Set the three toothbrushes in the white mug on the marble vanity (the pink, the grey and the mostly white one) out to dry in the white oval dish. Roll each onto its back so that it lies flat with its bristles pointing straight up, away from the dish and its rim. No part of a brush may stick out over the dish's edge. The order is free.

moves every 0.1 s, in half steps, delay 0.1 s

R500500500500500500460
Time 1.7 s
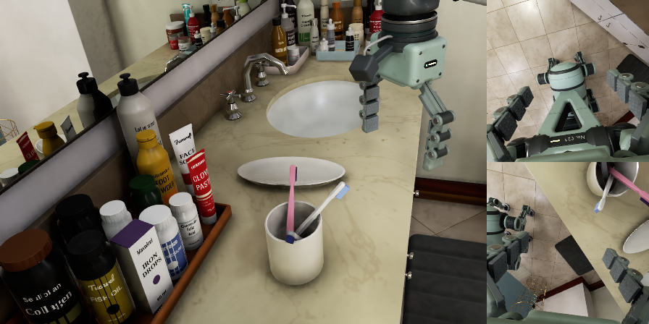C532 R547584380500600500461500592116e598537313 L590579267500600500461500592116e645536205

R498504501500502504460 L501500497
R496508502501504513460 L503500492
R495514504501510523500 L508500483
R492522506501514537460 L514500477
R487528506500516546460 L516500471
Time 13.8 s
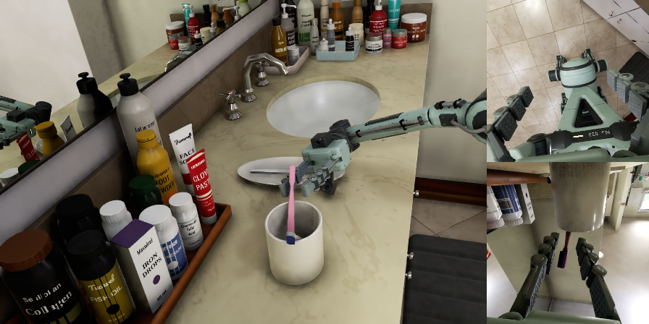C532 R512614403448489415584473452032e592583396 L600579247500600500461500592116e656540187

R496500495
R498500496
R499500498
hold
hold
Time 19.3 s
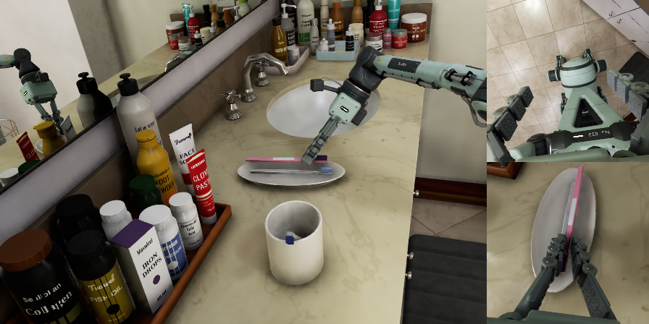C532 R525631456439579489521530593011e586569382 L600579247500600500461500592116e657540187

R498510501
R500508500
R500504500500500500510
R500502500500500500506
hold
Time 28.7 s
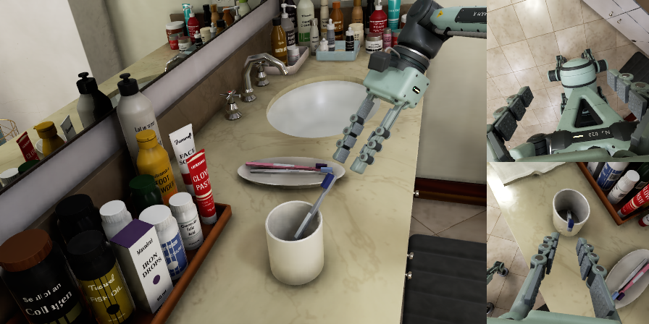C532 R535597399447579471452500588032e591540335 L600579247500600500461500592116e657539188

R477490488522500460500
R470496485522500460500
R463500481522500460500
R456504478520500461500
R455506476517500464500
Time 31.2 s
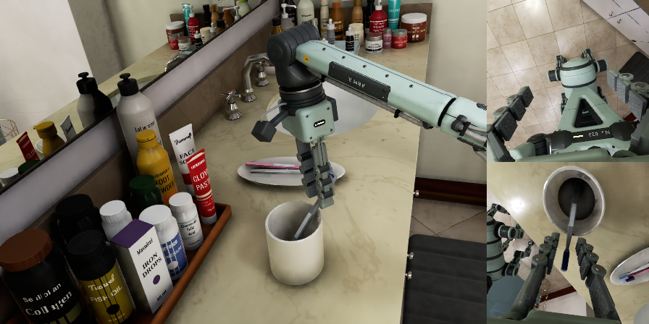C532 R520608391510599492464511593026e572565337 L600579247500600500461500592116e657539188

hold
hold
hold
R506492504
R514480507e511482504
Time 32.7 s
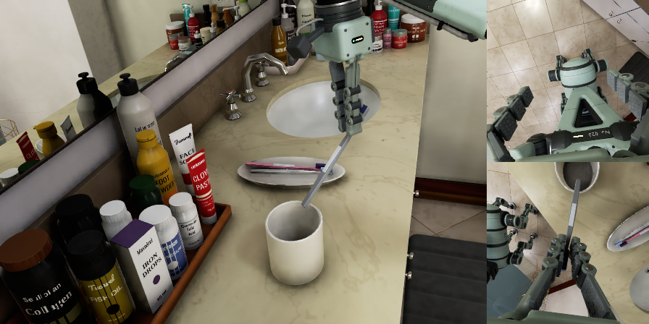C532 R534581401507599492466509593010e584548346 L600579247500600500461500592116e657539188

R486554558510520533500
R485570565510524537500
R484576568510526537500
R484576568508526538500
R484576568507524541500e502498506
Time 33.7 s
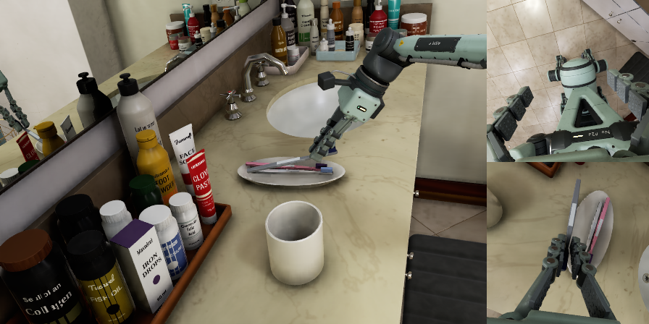C532 R526616436442581512511493599010e586547349 L600579247500600500461500592116e657539188

R491548545499514529500
R494532527499508518500
R496514511501504508500
R499504503
R500500500
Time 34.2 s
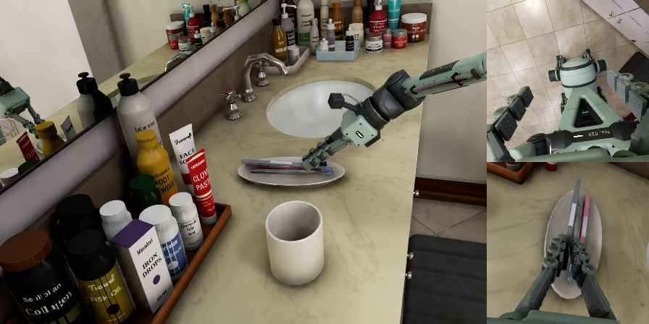C532 R523628446427566519523497597010e589549362 L600579247500600500461500592116e657539188

hold
hold
R500500500498500496500
R500502500498500494500
R498512501499498494500
R500522500499498494500
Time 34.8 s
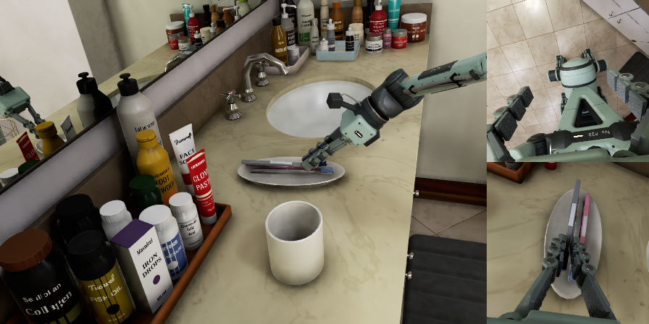C532 R523628446429568519523497597010e588549361 L600579247500600500461500592116e657539188

R500522500
R500516500
R500510500
R500504500500500500510
R500502500499500498507
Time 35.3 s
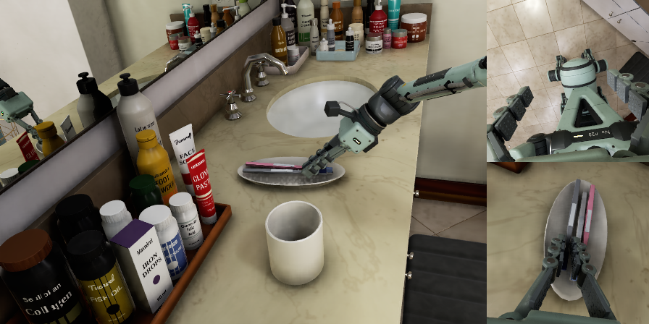C532 R523633447430569518522497598010e587552362 L600579247500600500461500592116e657539188

hold
hold
hold
hold
hold
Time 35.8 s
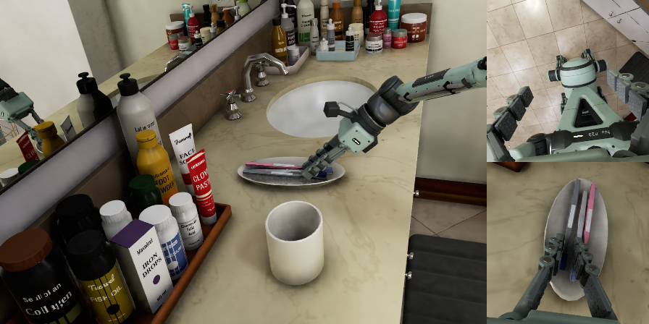C532 R523633447431570517522497598017e586552362 L600579247500600500461500592116e657539188

hold
R500490500
R502476499
R506458493
R514444483500500500533
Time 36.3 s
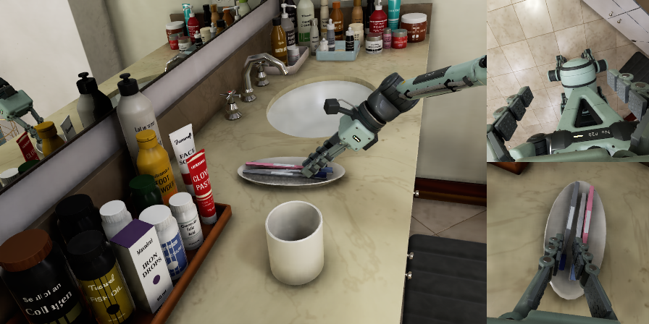C532 R524630447431570518522497598017e587551362 L600579247500600500461500592116e657539188

R530436468
R543432453
R548434444500500500500e536448437
R548440444
R539456459
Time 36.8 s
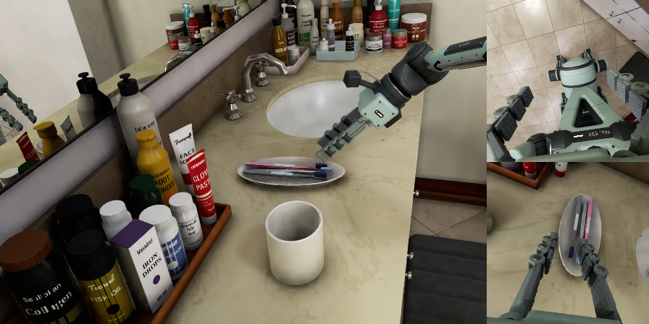C532 R533613437431570518522497597042e593540348 L600579247500600500461500592116e657539188

R524474474
R510490487
hold
hold
hold
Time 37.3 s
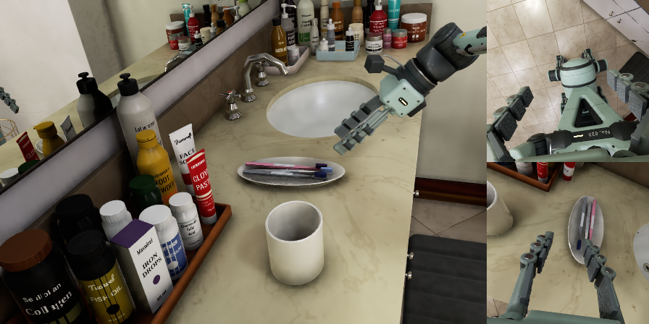C532 R539606430431570518522497597050e597535340 L600579247500600500461500592116e657539188

hold
hold
hold
hold
hold
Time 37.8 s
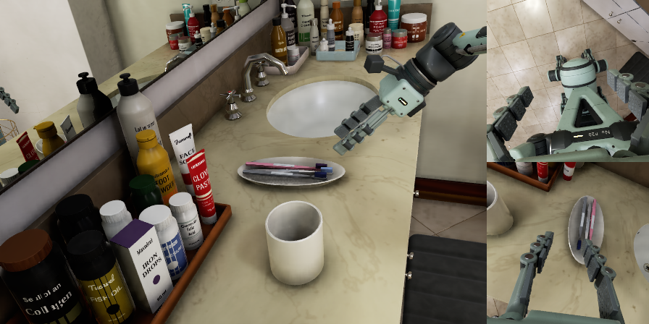C532 R539606430431570518522497598050e597535340 L600579247500600500461500592116e657539188

hold
hold
hold
hold
hold
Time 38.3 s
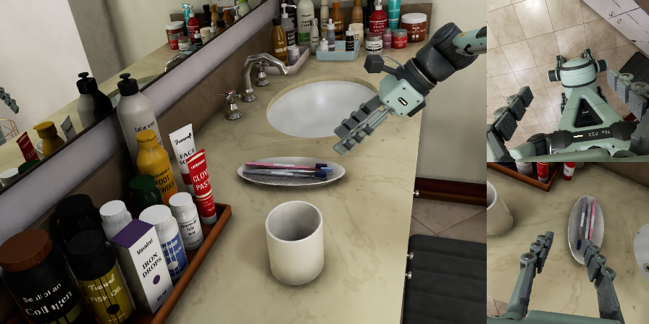C532 R539606430431570518522497598050e597535340 L600579247500600500461500592116e657539188

done
